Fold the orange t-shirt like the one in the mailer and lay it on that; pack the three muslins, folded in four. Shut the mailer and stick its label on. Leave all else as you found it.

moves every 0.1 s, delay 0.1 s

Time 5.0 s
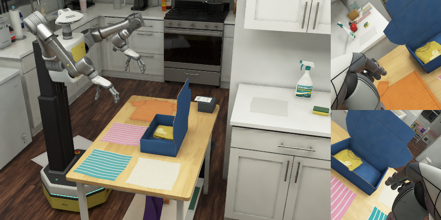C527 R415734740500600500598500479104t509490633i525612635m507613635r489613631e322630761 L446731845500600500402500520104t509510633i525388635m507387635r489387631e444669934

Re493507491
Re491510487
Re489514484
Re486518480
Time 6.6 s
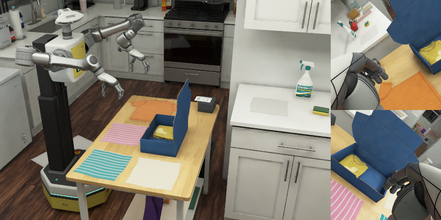C527 R424735757500600500598500479076t511505634i525596635m506597635r489597631e319684724 L457734849500600500402500521076t511495634i525404635m506403635r489403631e445673941

R525504547t502510500i500490500m500489500r500489500 L529509511t502490500i500510500m500511500r500511500
R525505549t502511500i500490500m500489500r500489500 L528510512t502489500i500510500m500511500r500511500
R525506548t502510500i500489500m500489500r500489500 L528512513499500500500t502490500i500510500m500511500r500511500
R524507544t501509500i500495500m500495500r500495500 L527512511t501491500i500505500m500505500r500505500
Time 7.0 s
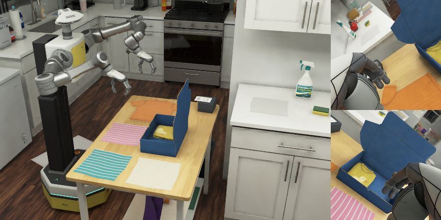C527 R434737775500600500598500478049t513518634i525583635m506583635r489583631e348709723 L469738853500600501402500522049t513482634i525417635m506417635r489417631e446677946

R524508540t500502500i500495500m500496500r500496500 L526513509t500498500i500505500m500504500r500504500
R523509538500501499500t500502500 L525513509t500498500
R523511537i500498500 L524514509i500502500r500502500
R523511535t501511498i500494499m500496499 L524514509499501499500t501489498i500506499m500504499
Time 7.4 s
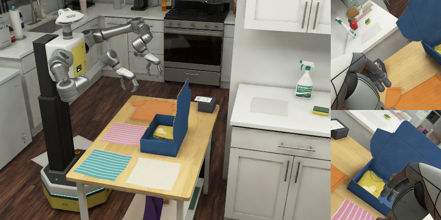C527 R445741792500600500597500477038t514523634i525577635m506577635r489578631e370719731 L481744857499600500402499522038t514477634i525423635m506423635r489422631e446682949

R523511533t500501500i500499500m500499500 L523516509t500499500i500501500m500501500
R522512530i500501500 L522516509t500496500i500503500m500501500
R522513528500500500500 L522516508t499504501i500497500m500498500
R521513525m500501500 L521517507i500498500m500499500
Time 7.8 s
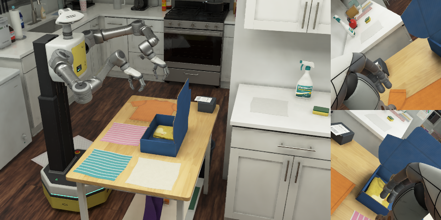C527 R455747805500600500597500477034t514526634i525576635m506576635r489578631e385725741 L491751860500600500403500523030t515472634i525426635m506425635r489423631e447688951

R521514523500501499500 L520518507500501500500
R520515521 L519518507
R520515518 L519518507
R519516515 L518519506
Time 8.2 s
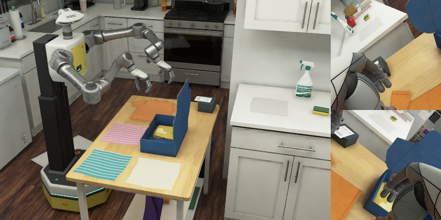C527 R466754816500600500597500476036t514525634i525576635m506577635r489578631e394729750 L502760863499600500403499524035t514475634i525424635m506424635r489423631e448693951

R519516512 L517519506
R519517509e510506513 L515519505500501499500
R518517506500501499500 L515519505
R517518504 L515520505
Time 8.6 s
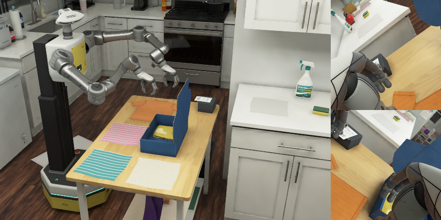C527 R473761820500600500597500476036t514525634i525576635m506577635r489578631e398732756 L508768865499600501403499524035t514475634i525424635m506424635r489423631e448699949

R517519502 L514521504
R518523500e503517512 L513522503499500499500
R518527500e502519513 L513524504
R518531500 L513525504
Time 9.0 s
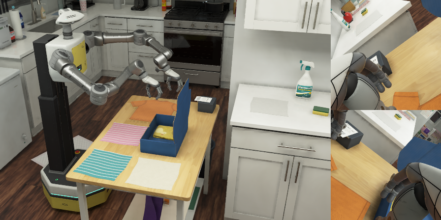C527 R481770820500600500597500476036t514525634i525576635m506577635r489578631e399738760 L515778866500600500403500525035t514475634i525424635m506424635r489423631e449706947

R518533499 L511527503
R517537498 L511528503
R517539498 L510529503
R517539498 L509529503
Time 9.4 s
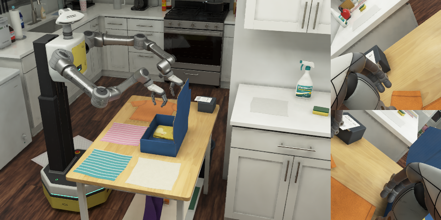C527 R490787820499600500597500476036t514525634i525576635m506577635r489578631e400745766 L521791868500600500403500524035t514475634i525424635m506424635r489423631e449714943

R516537497 L507528502
R514532497e503510513 L506524501
R510526497 L504519501
R506516498500500499500 L502511501
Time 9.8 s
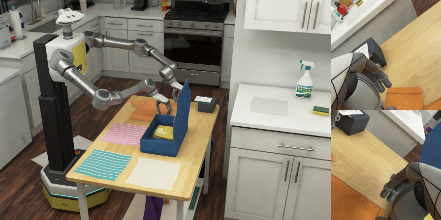C527 R496800820499600499597500476036t514525634i525576635m506577635r489578631e401750771 L524801868500600500403500525035t514475634i525424635m506424635r489423631e448721939

R502507498
L499500500
hold
R499499500 L498499500
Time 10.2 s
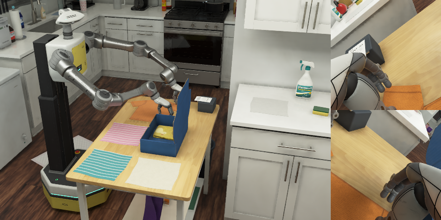C527 R498803819500600499597500476036t514525634i525576635m506577635r489578631e401750772 L525804868500600500403500525035t514475634i525424635m506424635r489423631e448722939

hold
hold
R498498501
hold
hold
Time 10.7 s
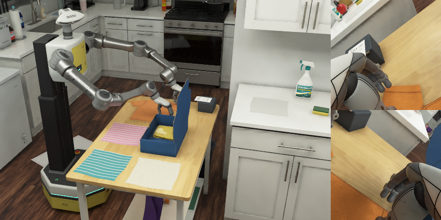C527 R497803819500600500597500476036t514525634i525576635m506577635r489578631e400750772 L524804868500600500403500524035t514475634i525424635m506424635r489423631e448722939

hold
R499501500 L499501500
R500504500 L499503500
R500507499 L498506500
R500509499 L498508500
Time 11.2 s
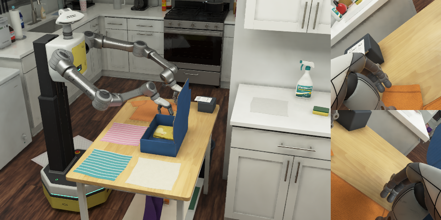C527 R498805819500600499597500476036t514525634i525576635m506577635r489578631e400751772 L524805868500600500403500525035t514475634i525424635m506424635r489423631e448723938

R501510499 L498509500
R501510499 L498509500
R500507499 L498507500
R500505500 L499505500
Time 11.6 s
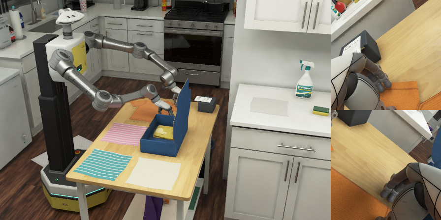C527 R498809819500600499597500476036t514525634i525576635m506577635r489578631e400753773 L524810868500600500403500525035t514475634i525424635m506424635r489423631e447725937

hold
L498500500
hold
hold
hold
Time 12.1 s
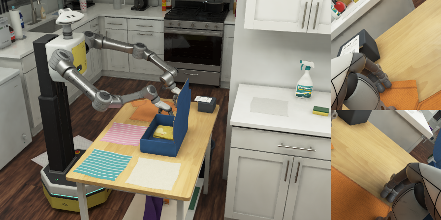C527 R499810819500600500597500476036t514524634i525576635m506577635r489578631e400753774 L524810868500600500403500524035t514475634i525424635m506424635r489423631e447726937

hold
R499500500 L498500501
R499501500t500501501 L498501501i500499501m500499501
hold
R499501500 L499502500t500501500
L499502500
Lm500499500
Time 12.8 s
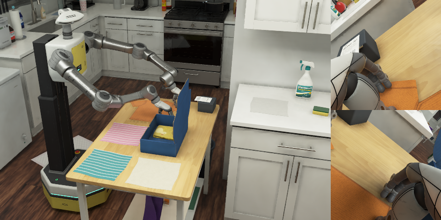C527 R499810819500600500597500476035t514525635i525576635m506577635r489578631e400753774 L524810868501600499403501524035t514475634i525424636m506424636r489423631e447726936

Rt501504499i500499500m500498500r500498500 Lt500499500i500503500m500502500r500502500
R497502501t501507499i500496500m500495500r500495500 L497502501t501496501i500506500m500505500r500505500
R495501501r500495500 L495502501t501496500i500506500m500505500r500505500
R494501501t501504500i500496500m500495500r500495500 L493502502t501495500i500507500m500505500r500505500
R495501501t500503500i500496500m500495500r500495500 L494502502t501495500i500507500m500505500r500505500
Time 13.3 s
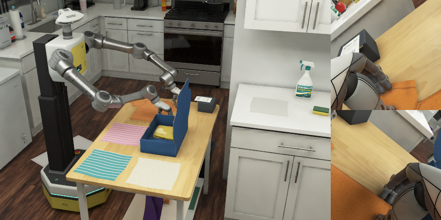C527 R497810819500600500597500476026t515531634i525573635m506572635r489573631e399754773 L524810868501600499403501525027t515472634i525429636m506428635r489428631e447725938

R495501502t500502500i500496500m500495500r500495500 L494502502i500507499m500505500r500505500
R494501502t500502500i500496500m500495500r500495500 L493502502t501496500i500507499m500505500r500505500
R494501501t500502501i500496500m500495500r500495500 L493502502t501496500i500506500m500505500r500505500
R494501501t500501501i500496500m500495500r500495500 L494502501t501496500m500505500r500505500
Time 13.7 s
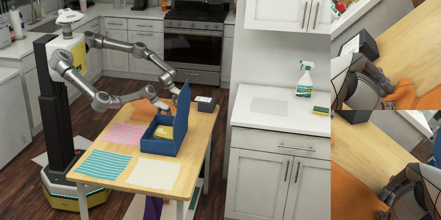C527 R496810819500600500597500476015t516535633i525568635m506566635r489566631e398755773 L522810869501600499403501524013t516465634i525437635m506435635r489434631e447725939

Rt500501501i500496500m500495500r500495500 L496502501t501497500i500505500m500505500r500505500
Rt500502501i500496500m500495500r500495500 L497502501t501496500i500506500m500505500r500505500
Rt500503501i500495500m500495500r500495500 Lt501496500i500506500m500505500r500505500
Rt501504500i500495500m500494500r500495500 Lt501496500i500506499m500505500r500505500
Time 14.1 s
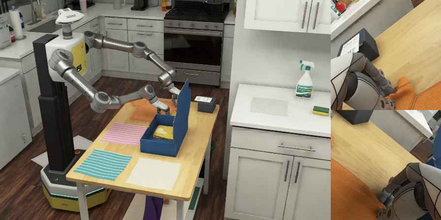C527 R495810820500600500597500476006t517539635i525563635m506560636r489560632e398755772 L521810869501600499403501524003t517461634i525443636m506441635r489440631e447725940

Rt501506500i500495500m500494500r500494500 Lt501495500i500505498m500505500r500505500
Rt501506500i500495500m500493499r500494500 Lm500505500r500506500
Rt501507500i500495500 Lt500497500i499502500m500502500
Rt500502499i500494499 Lt502484495i497509497m500504498
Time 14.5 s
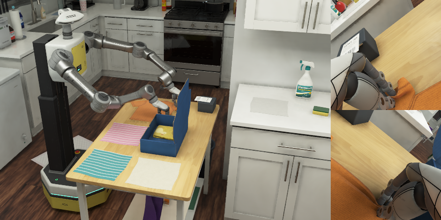C527 R495810820500600500597500476000t517542636i525557636m507555637r489552632e398755772 L521810869500600500403500524000t517460635i526446635m507446636r489448632e447725940

Rt501507498i499497499 Lt504470487i495517493m499508495
Rt503522492i497490496m499491496 Lt505460479i493523488m499512493
Rt505536484i496483492m499488493 Lt505460479
Rt506543478i495478489m498486492 Lt505461479
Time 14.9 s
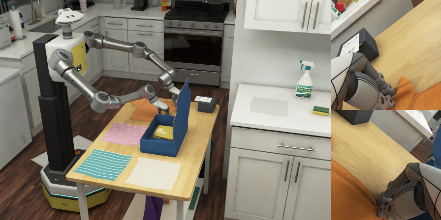C527 R495810820500600500597500476000t517543636i524556636m507554637r489551632e398755772 L521810869500600500403500524000t517458635i525446636m508447635r489449632e447725940

Rt506542478 Lt505461480m497511494
Rt506543478 Lt505462480
Rt506542478 Lt505462480
Rt505540479 Lt505462480
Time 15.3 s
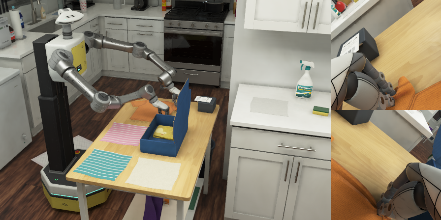C527 R495810820500600500597500476000t518545635i524552635m509554636r489551632e398755772 L521810869500600500403500524000t517458635i526446636m506447635r489449632e447725940

Rt505540478 Lt505462480
Rt505540478 Lt505462480
R499501499t505540478 L498499500t505462480
R498499499500500499500t505540478 L498496500500500499500t505462480
R498497500499500498500t505540478 L497490501500500498500t505462480
R497495500499500497500t505540478 L496484501499500497500t505462480
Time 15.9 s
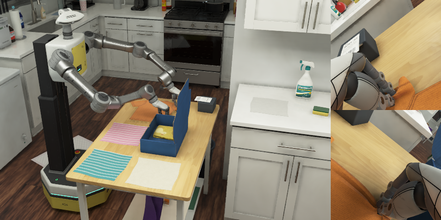C527 R495809820501600499597498476000t518545635i525552635m509553636r489551632e398755772 L521809869501600500403502524000t517458635i526446636m506447635r489449632e448723941

R496492501499500497500t505540478e500498497 L494481501499500497500t505462480
R495492501499500496500t505540479e499498496 L493481502499500497500t505462480
R496492501499500496500t505539479 L491482502499500496500t505462480
R495492501499500496500t505537479 L488483503499500496500t505462480
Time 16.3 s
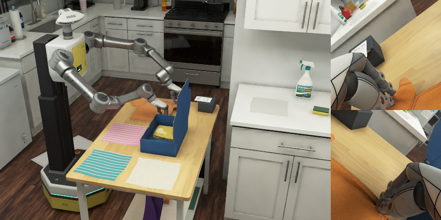C527 R494807820507600498597493476000t518548634i525555635m508549634r489551632e396755770 L518801870507600498403507524000t517458635i526446636m506447635r489449632e448718946

R493493501499500496500t505537479 L485484503499500496500t505462480
R492494502499500496500t505537479 L484484504499500496500t505462480
R492495502499500496500t505537479 L483486504500500497500t505462480
R492496502499500497500t500498500i499500500m499506501r500504500 L483489504500500497500t505462480
